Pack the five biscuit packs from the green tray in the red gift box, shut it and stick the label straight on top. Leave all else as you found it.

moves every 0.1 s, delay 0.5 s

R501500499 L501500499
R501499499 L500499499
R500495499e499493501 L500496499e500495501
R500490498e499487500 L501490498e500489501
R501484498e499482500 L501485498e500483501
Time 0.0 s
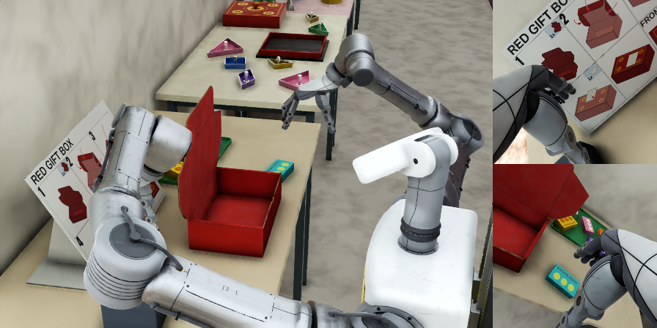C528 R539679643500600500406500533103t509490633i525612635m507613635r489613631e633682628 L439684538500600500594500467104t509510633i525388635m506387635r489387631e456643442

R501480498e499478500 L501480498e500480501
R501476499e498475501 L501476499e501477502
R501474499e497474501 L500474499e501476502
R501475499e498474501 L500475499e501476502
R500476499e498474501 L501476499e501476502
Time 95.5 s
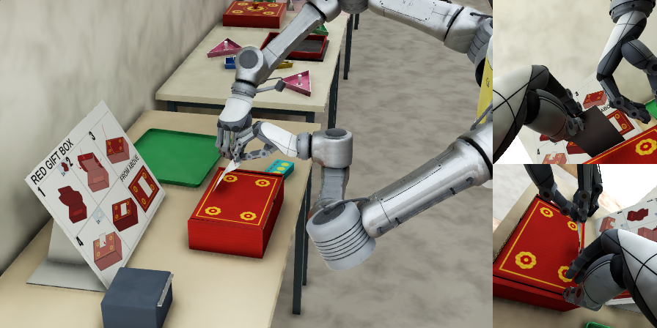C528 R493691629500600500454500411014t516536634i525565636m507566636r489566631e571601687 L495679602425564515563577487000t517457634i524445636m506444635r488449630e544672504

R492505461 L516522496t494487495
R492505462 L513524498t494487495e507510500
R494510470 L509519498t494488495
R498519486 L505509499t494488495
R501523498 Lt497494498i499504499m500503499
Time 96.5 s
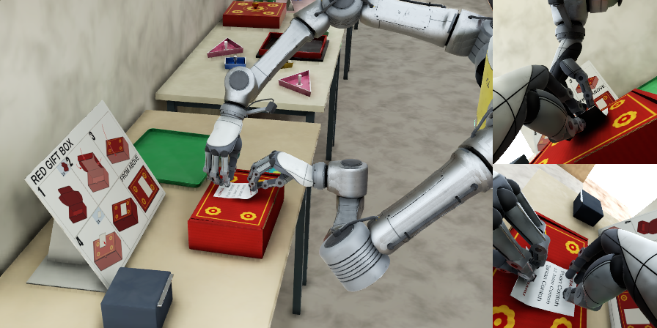C528 R487697604500600500454500411013t516536634i525565636m507566636r489566631e561607668 L505697600425564515563577488000t517457633i525445635m506444635r488449630e550681502

L501500500498500490500t499505500i500495500m500495500r500494500
R502509501i501502500 L501500500498500489500t499508500i500491500m500493500r500491500
L501500500498500489500t498509500m500494500r500490501
L502499500498500490500t499509500m500496500r500492501e494492502
L504498499498500490500t499508500i499498500
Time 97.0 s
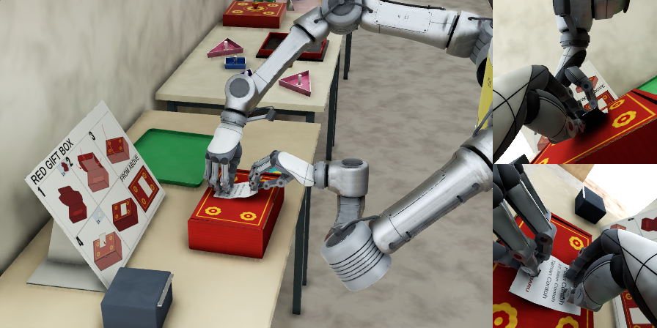C528 R487701604499600500454500411014t516535634i525565635m507566635r489566631e560610668 L505697600426565515564576487000t517459634i526444636m507443635r488447630e550681502

L505499499498500489500
L505499499498500488500t499508501
Rm500501501 L505498499498500489500
Ri499500500 L504498499497500489500t499503501
R501509501 L501501500497500489500t501495500e493490503
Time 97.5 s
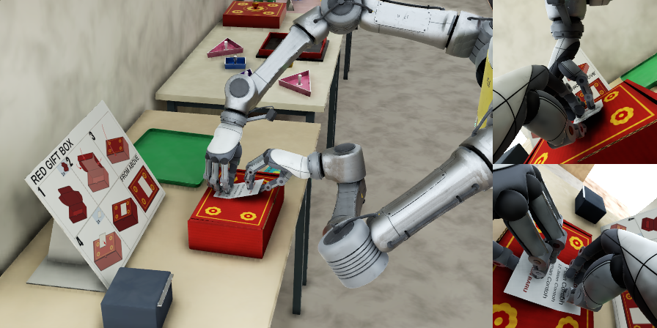C528 R487701604500600500454500411014t516535634i525566635m507566635r489566631e560610668 L505698600439578512577562485013t516464633i526435636m507435635r488436631e549679502

Ri499500501 L500501501498500491500t501493500
L500501500
Rm499502501 L500501500
hold
hold
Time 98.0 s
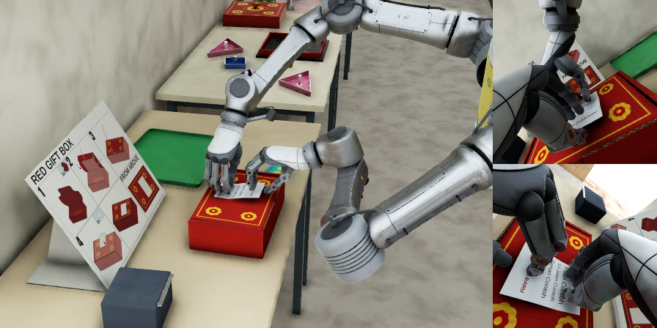C528 R487701604500600500454500411014t516536634i525566635m507565635r489566631e560610668 L507698599454588510587547483021t515472634i525434635m507434635r488434631e547677503

Ri501500500m500502501
hold
Rt500501500m501502501 L499502501
Ri500501500
hold
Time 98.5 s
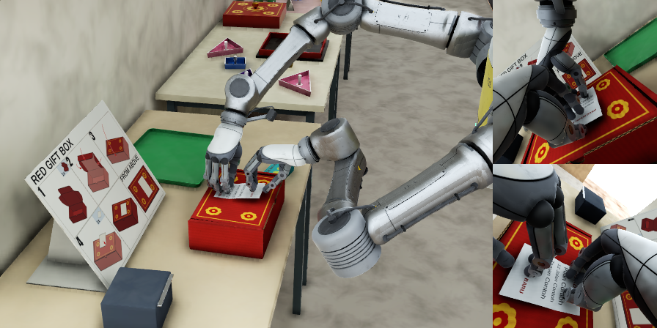C528 R487700604499600500454500411014t516535634i524565636m506565635r489566631e560610668 L508698599463593507591537482014t516465634i525434635m507434635r488434631e546675503

hold
R505500511498500501500t500498500i500503500m501504501r500502500 L501498502498503493500t500503500i500498500m500497500r500497500
R509492521496500502500t499494500i500507500m501509501r500506500 L502496504496507486500t499505500i500495500m500495500r500494500
R513490530495500502500t498490500i500509500m500512500r500509500 L503496505495508483500m500495500
R518493534494500502500t499491500i500508500m499507499r500508500 L505497505494508483500
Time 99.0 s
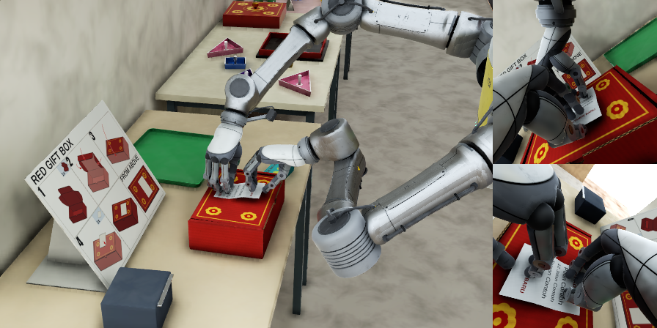C528 R487700604499600500454500411013t516535634i525565636m506565635r489566631e560610668 L507698600463593507591537482014t516465634i525434635m507434635r488434631e546675504

R522498538494500503500t499495500i500504500m499502499r500505500 L504499505494508484500e489480505
R522503540494500503500 L503502505494508484500e490481505
R518509536494500502500 L502504504495508483500e492484506
R512514530495500502500 L502507504495508484500
R507515517 L502510502497505490500
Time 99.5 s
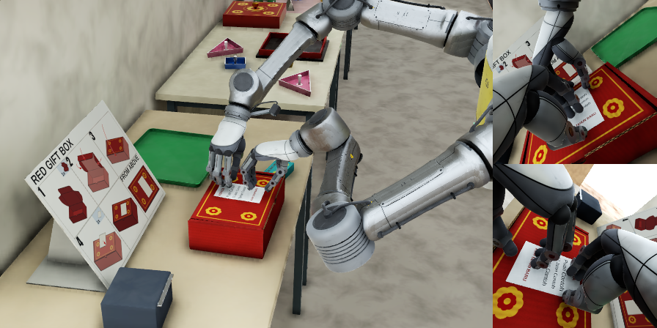C528 R489698611497600496454495411026t515530634i525572635m507574636r489572631e564609678 L508698601479598505594521473023t515469634i525430635m507430635r488429631e543671504

R503512505 L501511498
R501507499 L495508486
R501507499 L489505476
L484505476
Rm501499501 L482504482i501497501
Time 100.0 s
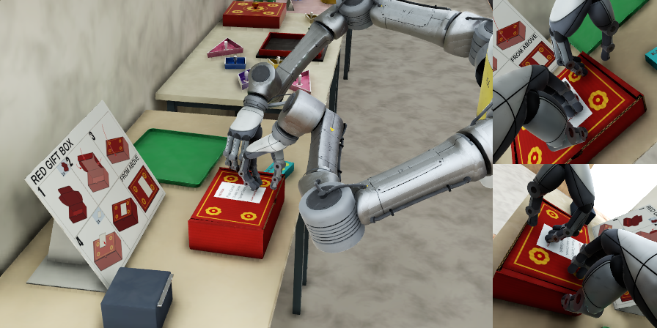C528 R499700630492599485454483413035t514525634i525576635m506576635r489577631e577616700 L511699603510599495590489459025t515470634i525429635m507429635r488428631e539663507

L478504492i501496501m500499501
L476503502i501494501
Rm500499502 L483503513
L492503520i500492502m500497502
L497503524i501492502m500496502
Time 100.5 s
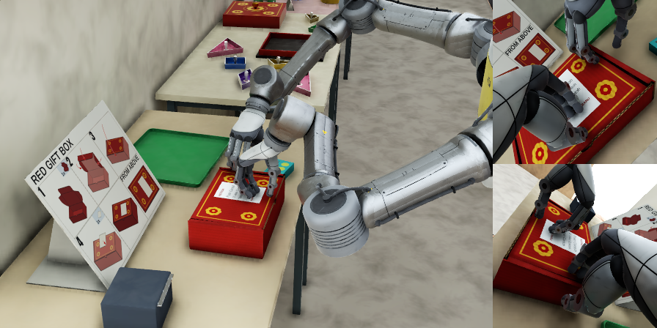C528 R499702631491598484454482413035t514525634i525576635m506577634r489577631e578619702 L507701597512599494589487457023t515470634i524432635m507430635r488428631e540663501

L497504524i501492502e494497523
L489504518m500496501
L480504510i501492502
L478504499
Rm501500502 L481504489
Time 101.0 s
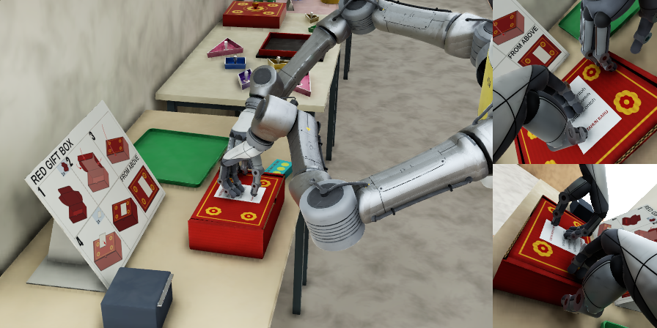C528 R499702631491598484454482413034t514525634i525576635m506576635r489577631e578619702 L498700599513599494589486457022t515470634i524432634m506431635r488428631e538661506

L483504478i501492502m500497501
Rm500500502 L484505473i501492502
Rm500500502 L490505480
Li500494501
L499506496i500495501m500502500
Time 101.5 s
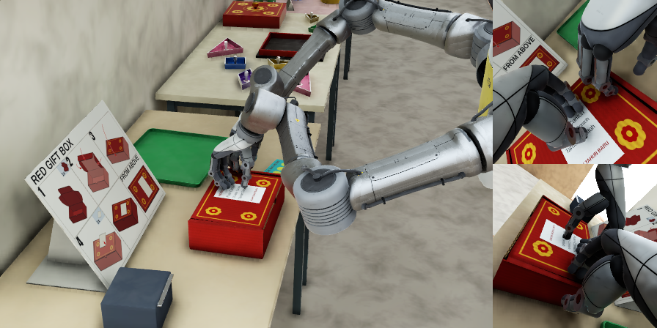C528 R499702631491598484455482413034t514525634i525576635m506576635r489577631e578619702 L492700607513599494589486457024t515470634i525430635m506429635r488428631e536659514

Li499496501m500502499
R502505499t500499500i500502500m500502502r500501500 L500504496t500502500i499494500m500500499r500498500
R504491502t499495500i500505500m500506502r500505500 L501492493t499506500i499490500m500496499r500495500
R507475506t499493500i500507500m500510501r500507500 L503478487t499509500i499487500m500492500r500492500
R514462514m500507499r500506500 L508469476t498510500i500491499m500490500r500490500
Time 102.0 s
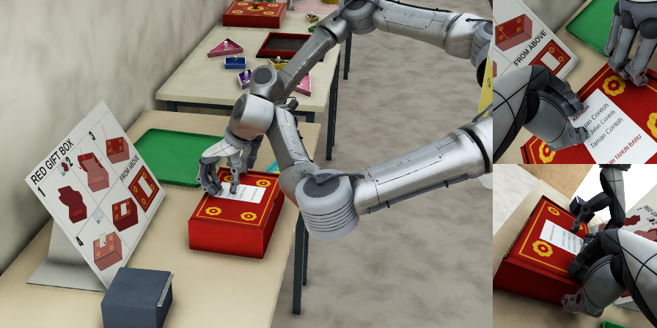C528 R499702631490598484454482413034t514525634i525576635m507576635r489577631e578619702 L486700599512599495589487457027t515470634i526427636m506426636r488428631e537658509

R522459521m500502498 L512470464i500498499e503480468
R524459525 L514472457i500502500
R521464524 L513473455
R513478515 L513473454
R505493505 L512475456
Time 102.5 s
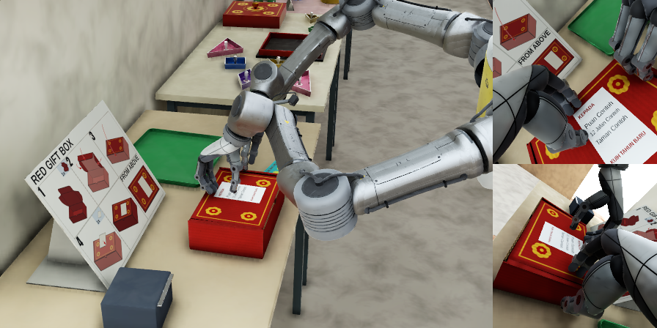C528 R500698633492598485454482413044t514521634i525581635m507582637r489581631e580614703 L485696596512599494589486457039t514475634i524417636m506424635r488423631e536656506

R501501500 L507485472
hold
L501501499
hold
hold
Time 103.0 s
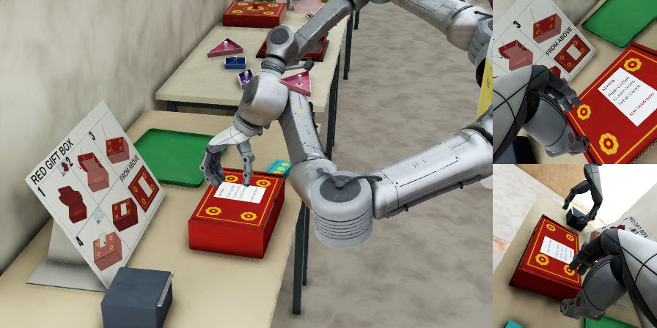C528 R510679644491598485454483413049t513518634i525583635m507584635r489584631e593599712 L492680575512599494590487457049t513482634i524416636m506417635r488416631e541647485

hold
R501500499 L502500499
R501500499 L502500499
R501500499 L502500499
hold
